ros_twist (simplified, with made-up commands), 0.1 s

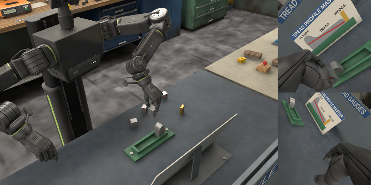R 383 -421 151, 0 1 -100, 95 30 0, 27, tips 13 12 105, 12 67 106, 5 37 62, -8 34 55, -18 33 50. L 511 14 130, 0 0 -100, -100 10 0, 15, tips 13 -20 104, 13 -57 105, 6 -38 53, -8 -35 48, -18 -35 43. Base. Camera 1003 -657 806, -53 63 -57, 79 61 -5

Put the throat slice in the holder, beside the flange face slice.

right_twist: {linear: {x: 0.000, y: 0.000, z: 0.000}, angular: {x: 0.00, y: 0.00, z: 0.00}}
right_gripper: {position: 0.028}
right_thumb: {thumb_x: 0.000, thumb_y: 0.000, thumb_z: 0.000}
right_index: {index_x: 0.000, index_y: 0.000, index_z: 0.000}
right_middle: {middle_x: 0.000, middle_y: 0.000, middle_z: 0.000}
right_ring: {ring_x: 0.000, ring_y: 0.000, ring_z: 0.000}
right_little: {little_x: 0.000, little_y: 0.000, little_z: 0.000}
left_twist: {linear: {x: 0.073, y: -0.133, z: -0.082}, angular: {x: 0.05, y: -0.04, z: -0.29}}
left_gripper: {position: 0.000}
left_thumb: {thumb_x: 0.000, thumb_y: 0.000, thumb_z: 0.000}
left_index: {index_x: 0.000, index_y: 0.000, index_z: 0.000}
left_middle: {middle_x: 0.000, middle_y: 0.000, middle_z: 0.000}
left_ring: {ring_x: 0.000, ring_y: 0.000, ring_z: 0.000}
left_little: {little_x: 0.000, little_y: 0.000, little_z: 0.000}
cmd_vel: {linear: {x: 0.000, y: 0.000}, angular: {z: 0.00}}
